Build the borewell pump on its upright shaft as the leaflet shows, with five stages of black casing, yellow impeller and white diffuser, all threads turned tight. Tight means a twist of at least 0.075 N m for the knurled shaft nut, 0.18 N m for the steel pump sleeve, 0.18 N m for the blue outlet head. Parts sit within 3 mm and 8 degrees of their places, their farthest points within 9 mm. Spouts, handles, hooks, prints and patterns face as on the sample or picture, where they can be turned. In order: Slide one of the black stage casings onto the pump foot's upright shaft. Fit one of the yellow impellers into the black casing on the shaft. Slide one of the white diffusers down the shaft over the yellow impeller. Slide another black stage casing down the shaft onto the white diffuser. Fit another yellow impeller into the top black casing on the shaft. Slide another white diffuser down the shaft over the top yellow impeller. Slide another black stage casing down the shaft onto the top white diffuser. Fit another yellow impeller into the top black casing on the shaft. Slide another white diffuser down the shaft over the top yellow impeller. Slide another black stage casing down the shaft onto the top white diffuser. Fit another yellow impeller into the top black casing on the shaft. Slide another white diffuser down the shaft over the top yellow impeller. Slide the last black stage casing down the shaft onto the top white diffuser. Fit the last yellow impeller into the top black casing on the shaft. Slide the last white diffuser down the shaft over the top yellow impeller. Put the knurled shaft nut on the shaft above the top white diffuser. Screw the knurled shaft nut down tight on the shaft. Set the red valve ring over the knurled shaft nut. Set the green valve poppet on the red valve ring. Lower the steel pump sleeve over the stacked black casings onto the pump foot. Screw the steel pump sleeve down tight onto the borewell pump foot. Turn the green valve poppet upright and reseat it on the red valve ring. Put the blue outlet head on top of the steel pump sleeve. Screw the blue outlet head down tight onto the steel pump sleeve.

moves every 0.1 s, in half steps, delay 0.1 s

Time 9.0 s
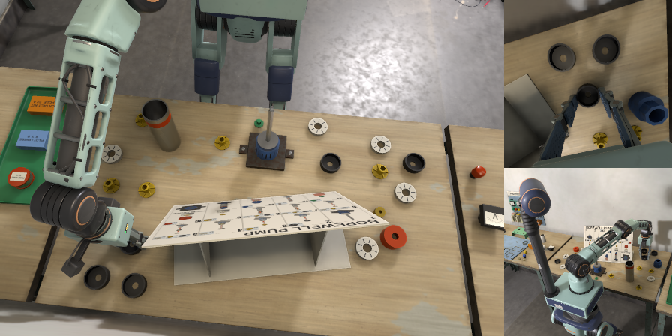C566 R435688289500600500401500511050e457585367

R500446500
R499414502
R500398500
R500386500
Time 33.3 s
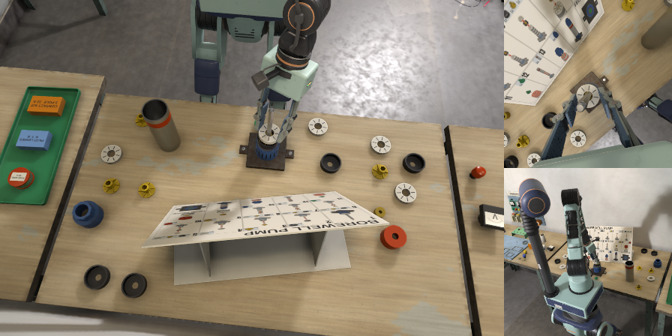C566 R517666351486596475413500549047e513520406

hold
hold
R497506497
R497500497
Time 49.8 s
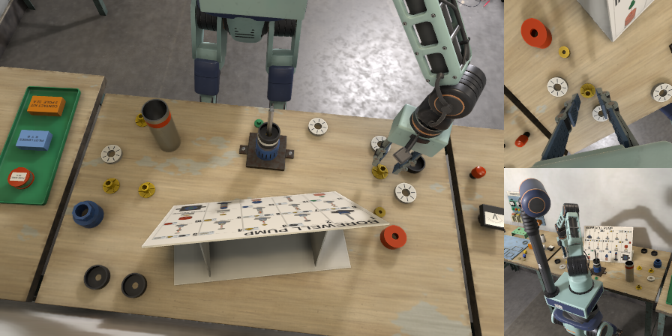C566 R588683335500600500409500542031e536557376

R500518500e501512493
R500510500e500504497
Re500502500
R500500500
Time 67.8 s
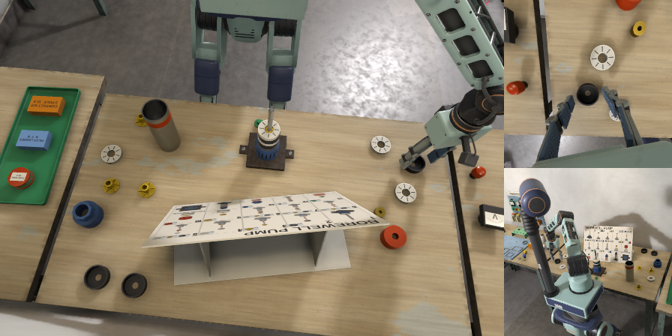C566 R611687341499600500402499480065e547569376

R500512500
R500504500
hold
R500500500500500500482
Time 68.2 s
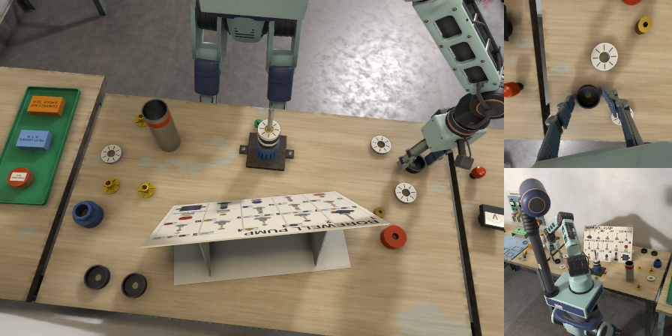C566 R611689341500600500402500480065e547570376

hold
hold
hold
hold
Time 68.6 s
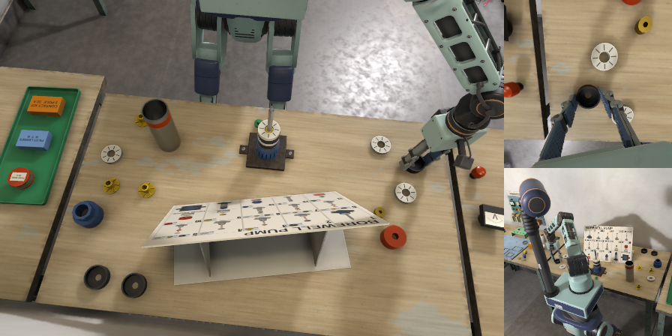C566 R611689341500600500402500480051e547570376

hold
R500500500500500500496
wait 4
R494478501
R485454503
R461436504
R435434506
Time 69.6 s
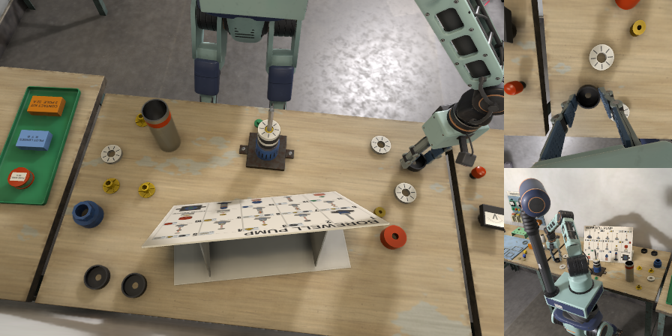C566 R609682341500600500402500480051e543562377

R417436506
R411440507
R410444508
R409444510e427438520
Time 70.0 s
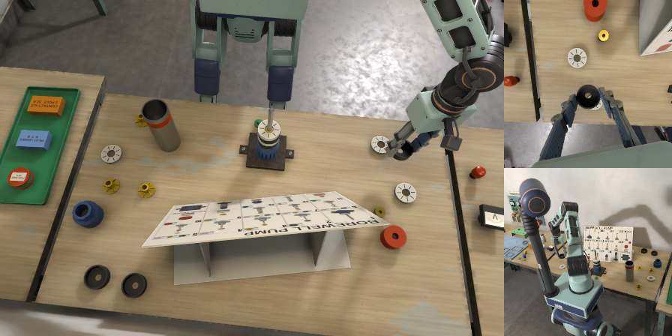C566 R591669342500600499402500480051e529545381

R409444510
R408446507
R410446508503500500500
R410444508
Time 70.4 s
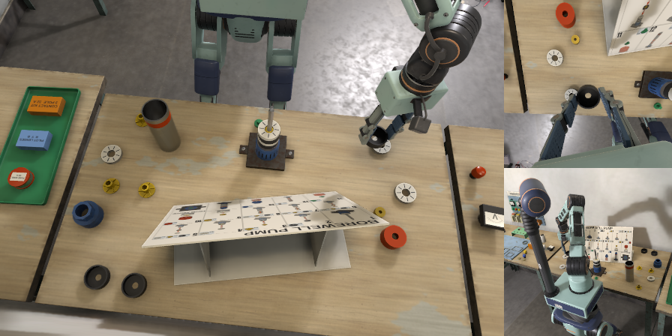C566 R571657344500600499402500480051e513532388

R408444507
R410444508
R410444508
R410446508
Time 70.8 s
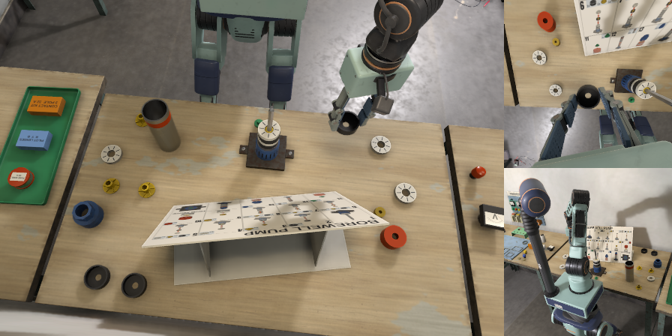C566 R551645346501600500402501480051e501522401

R410448508
R407452509
R404466509
R404480509
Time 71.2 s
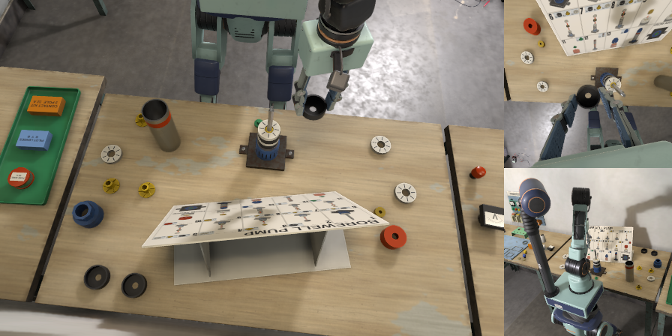C566 R531634348501600499402500480051e495516414

R418496508
R441508506
R470510501
R492504501
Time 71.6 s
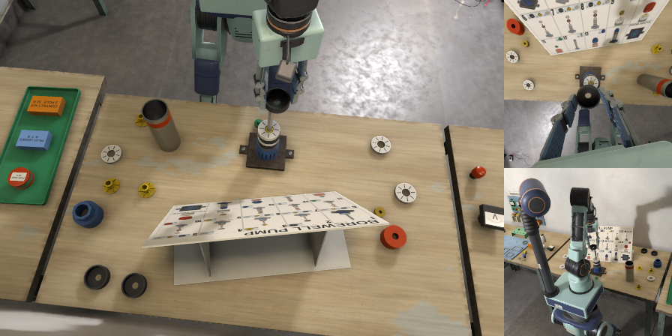C566 R515633349500600500402500480051e493514419

hold
hold
hold
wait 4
R500504497
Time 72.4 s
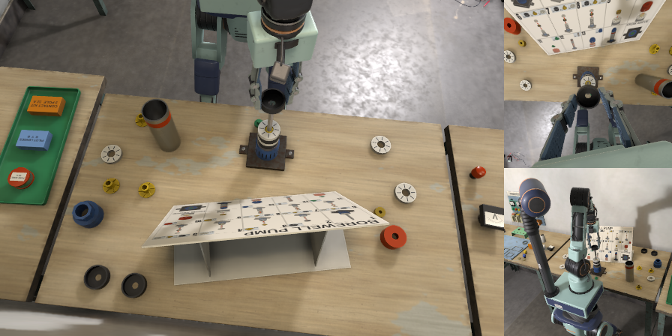C566 R515634349500600500402500480051e493514419

R500508497
R500520497
R500534500
R500550500e486514467
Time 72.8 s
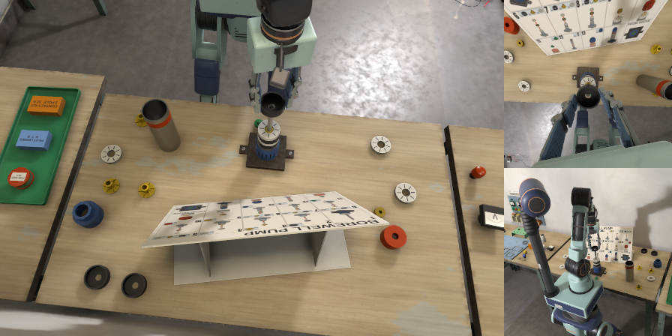C566 R515638349500600500402500480051e492515415

R500566500
R498574499
R500576500
R500558500
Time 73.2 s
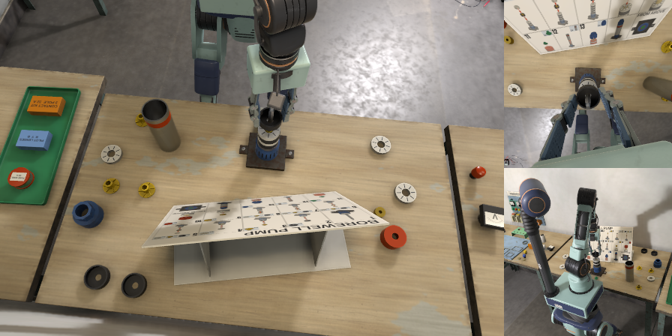C566 R515654349500600500402500480051e490521404

R500536500
R502516501
hold
R500500500
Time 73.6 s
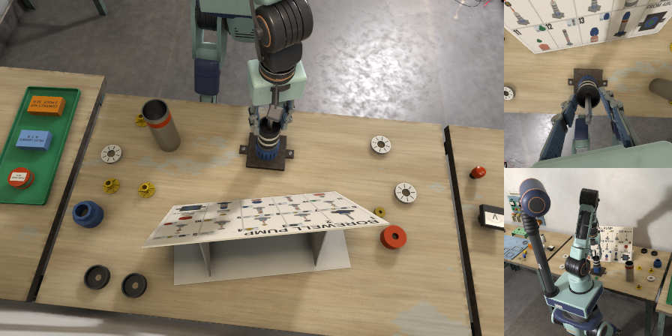C566 R515658349500600500402500480051e490522401

hold
R500500500500502500516
hold
R500498500500500500500
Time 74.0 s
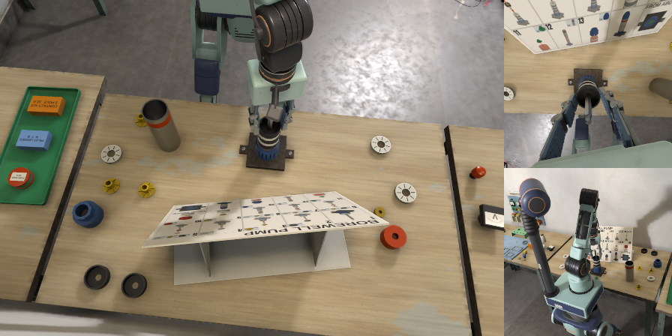C566 R515658349500600500402500481058e490522401

hold
hold
hold
R501484496
R500472484
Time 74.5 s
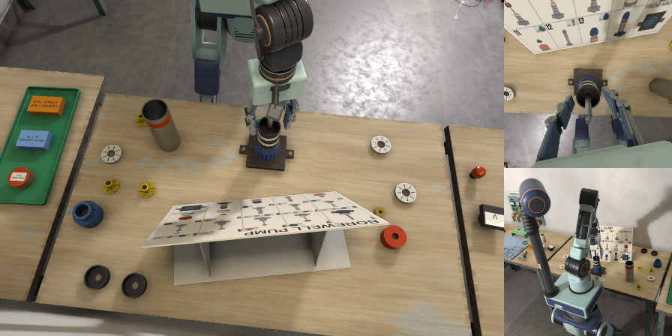C566 R515658349500600500402500480067e490522402

R502482457500502500500
R501502430500504500478
R487516424500506500500
R470518439500508500500
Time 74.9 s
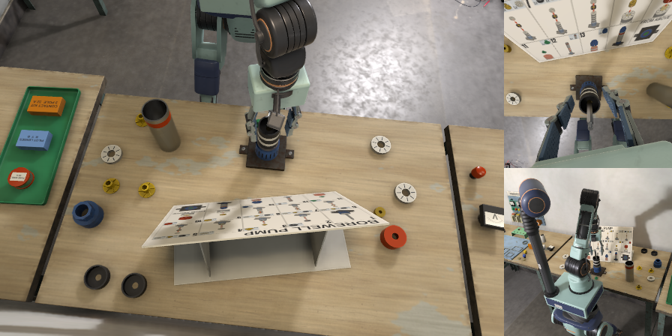C566 R515655338500600500402500483060e489526395

R438520462500508500500
R409522482500508500500
R394522496498508499500
R392522499497510500500e446510505
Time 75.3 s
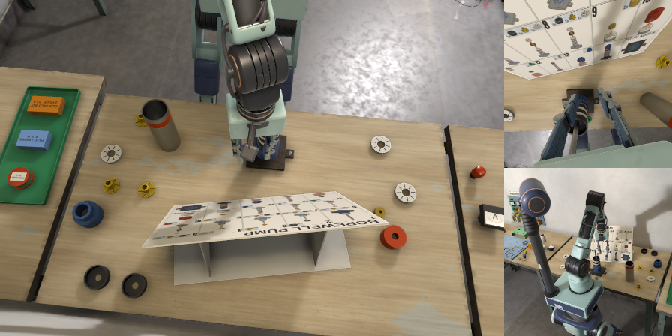C566 R500660331500600501401500488045e481530392

R392522499499510502500
R394524496500508500500
R394526493500508500500
R395528489500508500500
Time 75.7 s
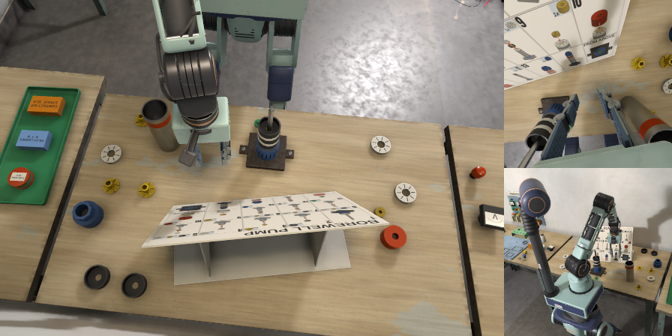C566 R477665330501600500400501495045e469534392

R395528486499508502500
R398530483499508502500
R399530481499508502500
R403530479499508502500
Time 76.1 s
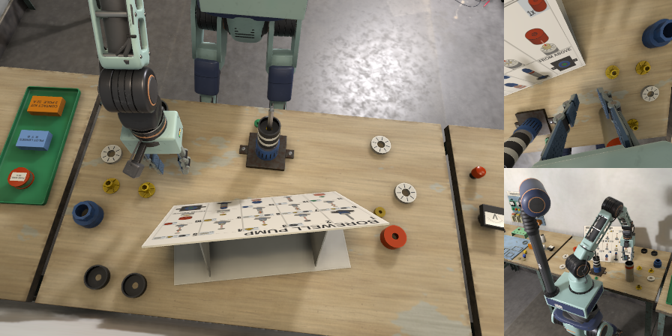C566 R454671326501600500400501501045e459542390

R420526481499508502500
R443518487
R470510493
R491502498
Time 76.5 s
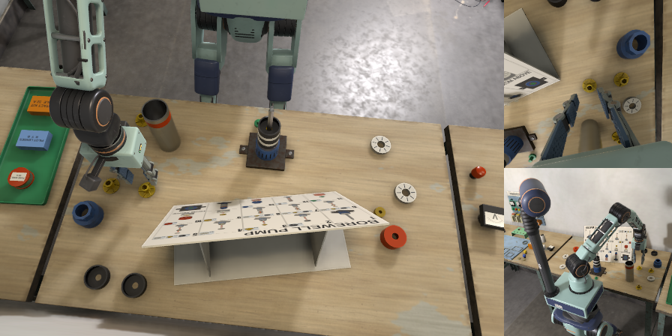C566 R439676323501600500400501506045e453549388

hold
R501498498500502500500
R500500500
hold
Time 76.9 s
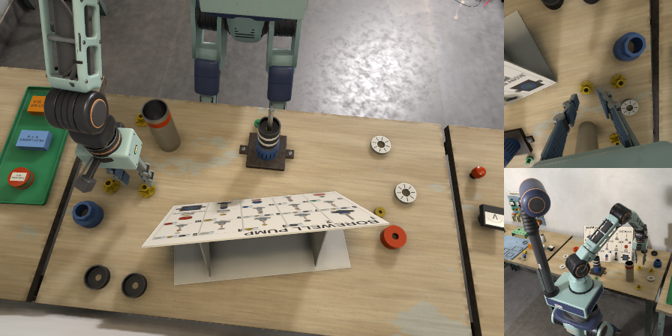C566 R438676323500600500400500507045e453549388

hold
hold
hold
R504524498500494500486
R507548495500490500500
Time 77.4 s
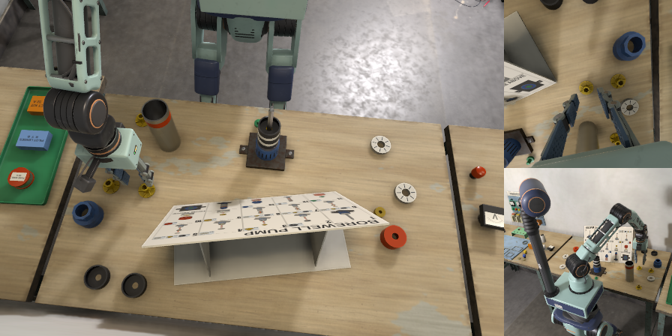C566 R439678323500600500400500505043e452550387

R505550494500488500500
R503536497500488500500e489524491
R502520501e491516495
R500510500e497506497
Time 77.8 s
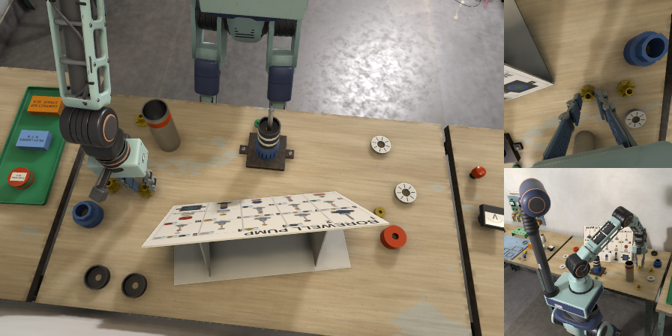C566 R439686322501600500400501497031e451556384

hold
hold
R500498500500500500482
hold
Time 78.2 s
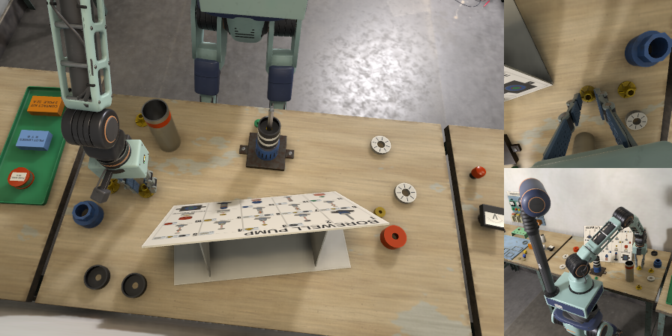C566 R440687322501600500400501498030e451556384

R500500500
hold
hold
hold
R505480504500500500496
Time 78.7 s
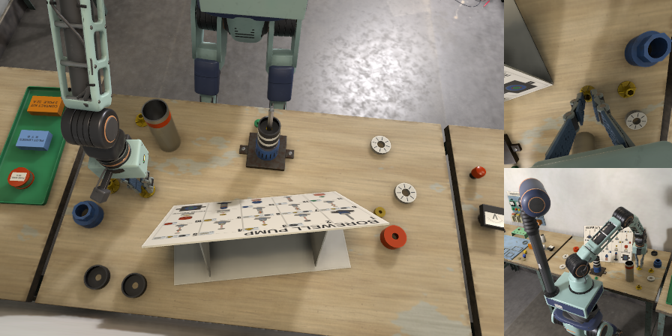C566 R440687322501600500400501498016e451556384

R513456506500502500500
R535436511
R556428518500504500500
R568430525502504501500
